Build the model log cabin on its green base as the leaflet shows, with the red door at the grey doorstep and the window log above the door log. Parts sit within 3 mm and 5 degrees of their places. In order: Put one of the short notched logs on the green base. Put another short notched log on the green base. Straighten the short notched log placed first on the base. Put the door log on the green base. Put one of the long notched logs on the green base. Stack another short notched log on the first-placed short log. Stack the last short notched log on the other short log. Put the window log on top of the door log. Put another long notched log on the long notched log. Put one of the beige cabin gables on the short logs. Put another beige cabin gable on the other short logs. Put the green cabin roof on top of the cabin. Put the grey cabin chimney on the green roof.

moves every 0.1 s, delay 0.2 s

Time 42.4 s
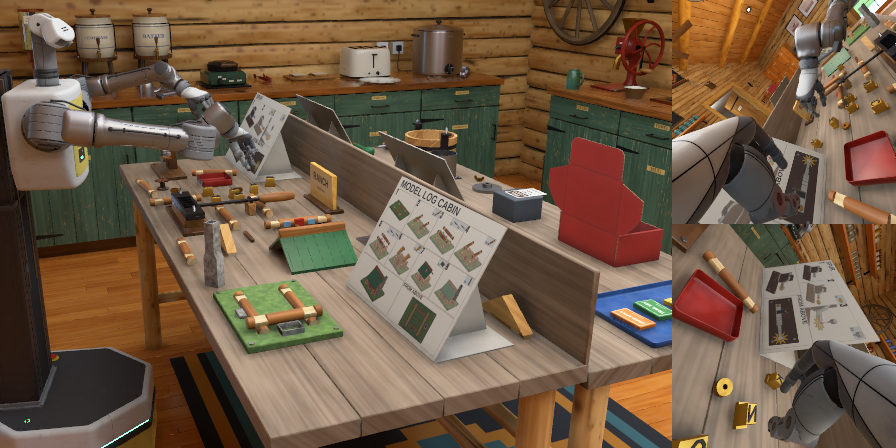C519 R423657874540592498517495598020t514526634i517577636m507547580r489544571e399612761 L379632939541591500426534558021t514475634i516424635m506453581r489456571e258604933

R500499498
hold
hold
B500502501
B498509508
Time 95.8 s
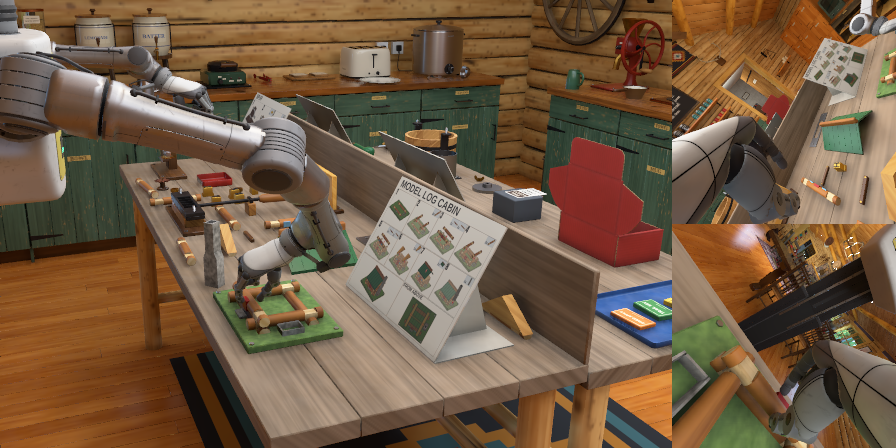C519 R452667620474590535409489460015t515530634i516573635m507548568r489546561e471572550 L405603764531593521406526523021t514475634i516423635m506453581r489456571e288548723

R507482492498518502500m500498508r500499506 L507549523504485504500
R508486492498519502500m500500507r500499506 L509550524504484504500
R508487492499520502500m500500502r500499504 L509551524504484504500
R509487492499520502500m500500502r500499503 L510551524504484505500
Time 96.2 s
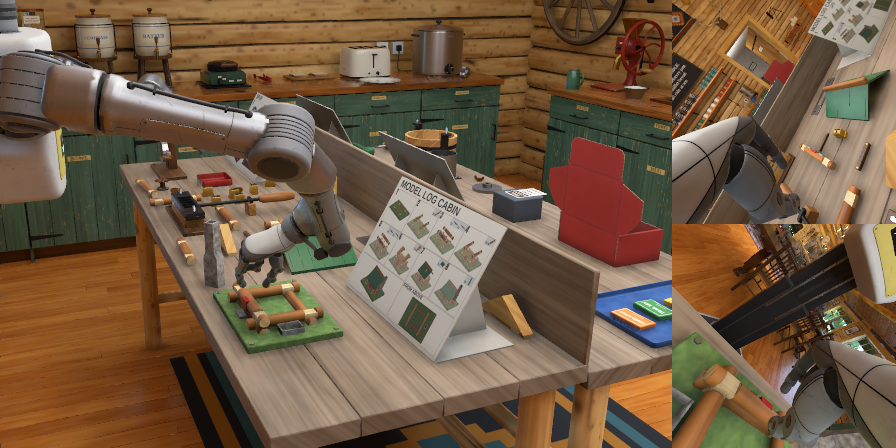C519 R455658618480590538403488479019t514526635i516576635m507547575r489545566e475564541 L407623775519593531402519504021t514475634i516423635m506453581r489456571e295557726

R509487491499520503500m499500502 L510550523504484505500
R508487491500519503500 L510550524503484506500
R507487492500519502500r500500501 L509550524503484506500
R507486493500519502500 L508548522503486505500
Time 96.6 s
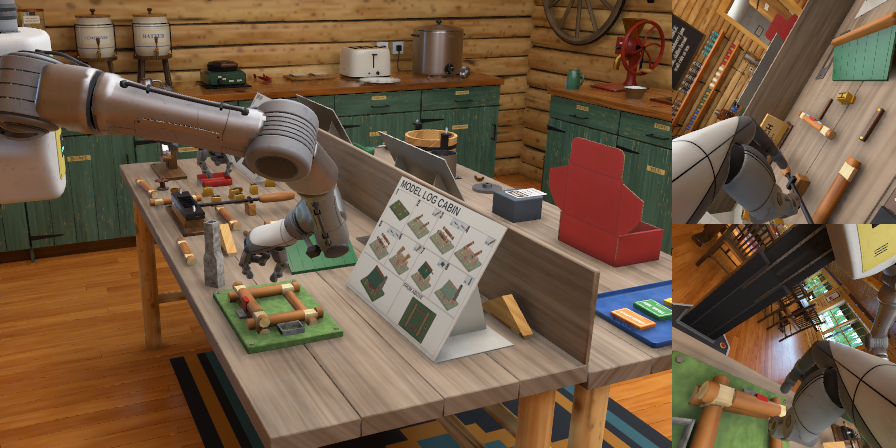C519 R459653616489591540401485507019t514526635i516576635m507546578r489544571e476561528 L411644786505593537402512482021t514475634i516423635m506453581r489456571e307585723

R508486492500520502500 L506545518503488504500
R508486492500520503500 L504535510502492503500
R508486492500520503500 L502523503
R507487492500519502500 L500510499
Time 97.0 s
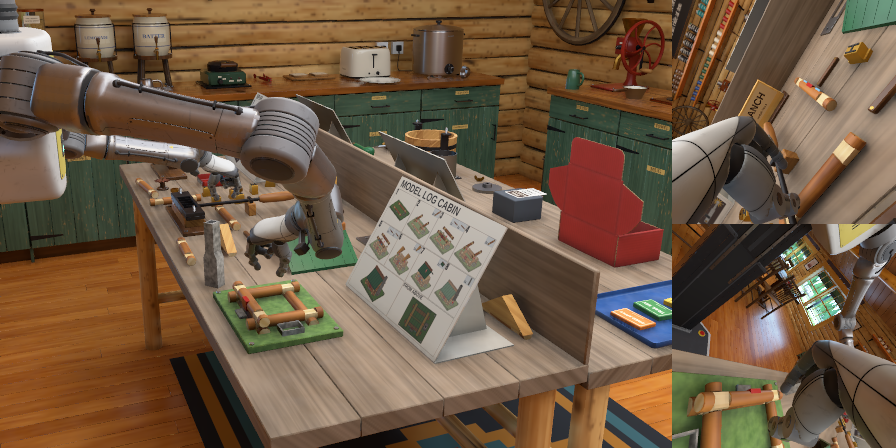C519 R463647613498591541408482534019t514526635i516576635m506547579r489544571e475558516 L414664796491592538407506464021t514475634i516423635m506453581r489456571e324601718

R507487492500519502500 L499503499
R508486492501519502500
R508486493501520502500 L499499499
R508487492501520502500
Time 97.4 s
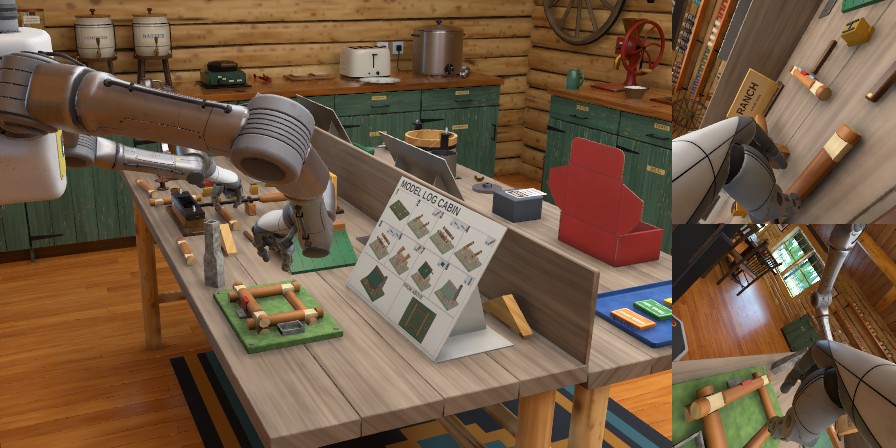C519 R467642610506592540422480559019t514526635i516576635m506547579r489544571e474556505 L414671797489592538408505461021t514475634i516423635m506453581r489456571e329605715

R508487492501519502500
R508486493501519502500
R508487493501519502500
R508487493502520502500
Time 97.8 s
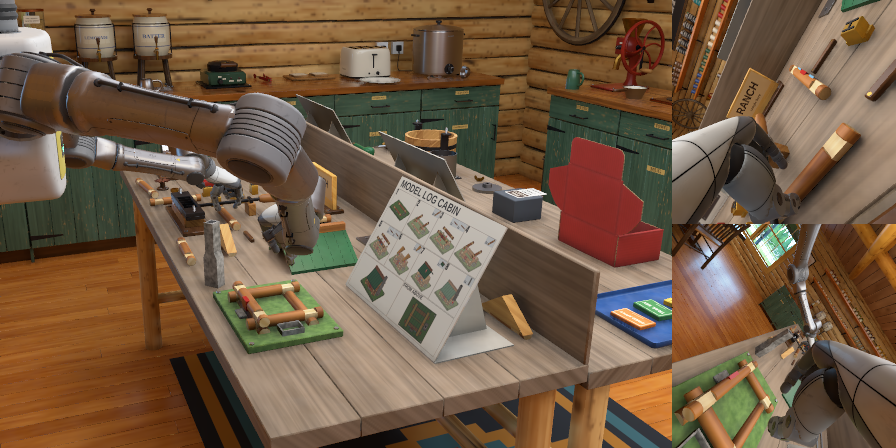C519 R471637607514592538442477578019t514526635i516576635m506547579r489544571e471554496 L414671797489592539408505461021t514475634i516423635m506453581r489456571e329605715

R508487492502520502500
R507487492502520502500
R508487493502519501500
R508486493502519501500
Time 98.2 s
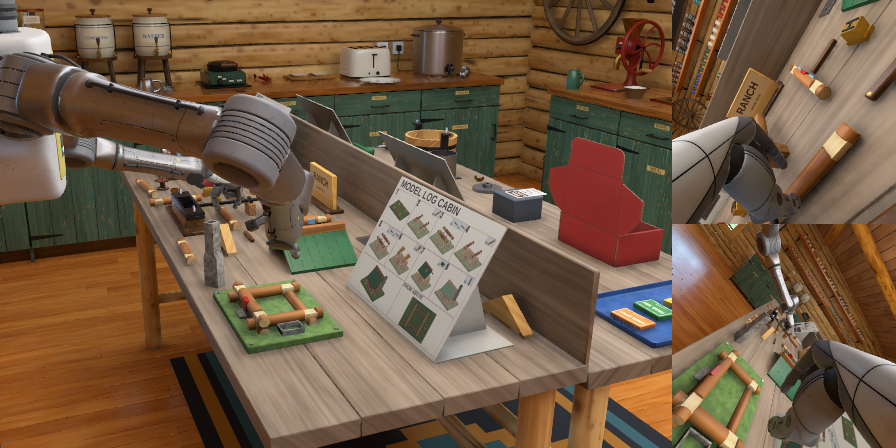C519 R475632605521592534466474591019t514526635i516576635m506547579r489544571e467553488 L414671797489592539408505461021t514475634i516423635m506453581r489456571e329605715

R508487494502520501500
R508487494502520501500
R508487493502520501500
R508486493502519501500
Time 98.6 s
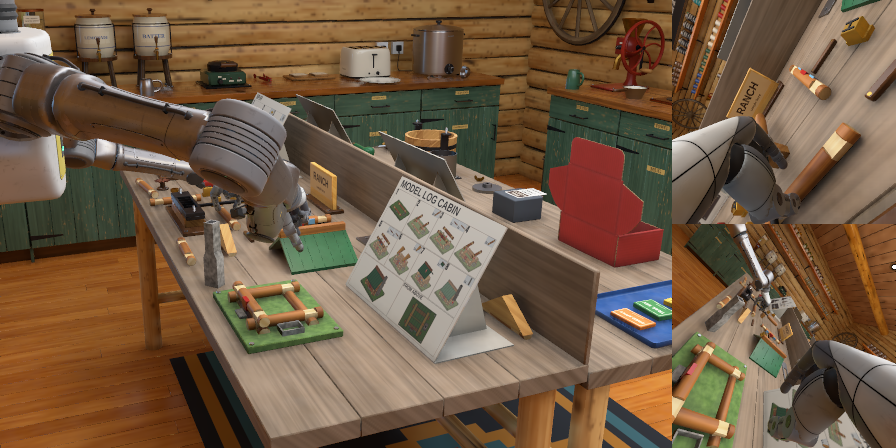C519 R478627602527592530490472595019t514526635i516576635m506547579r489544571e464554483 L414671797489592539408505461021t514475634i516423635m506453581r489456571e329605715

R508487493502519500500
R508487494502520500500
R508487494502520500500
R508487494502519500500
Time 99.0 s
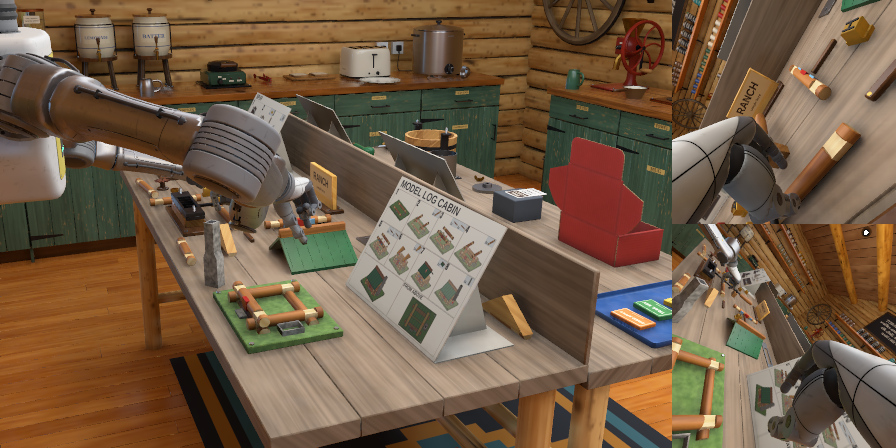C519 R482621599533591523520469593019t514526635i516576635m506547579r489544571e463555480 L414671797489592539408505461021t514475634i516423635m506453581r489456571e329605715

R507489494502517500500
R505491496501513500500
R503494497501508500500
R501497498500504499500
